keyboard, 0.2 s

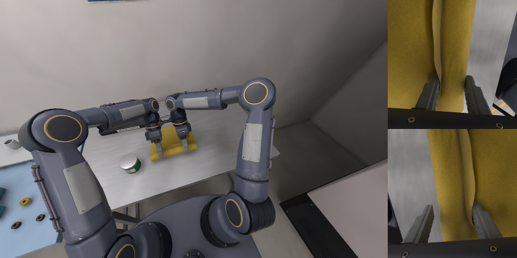R -46 549 346, 14 90 -42, -27 44 86, 52. L -158 550 311, 17 81 -56, 25 -59 -77, 33. Base. Camera 578, 0 77 64, 100 0 0

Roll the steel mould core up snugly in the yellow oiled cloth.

R> d2 r3 s6 i22 j7 L> x9
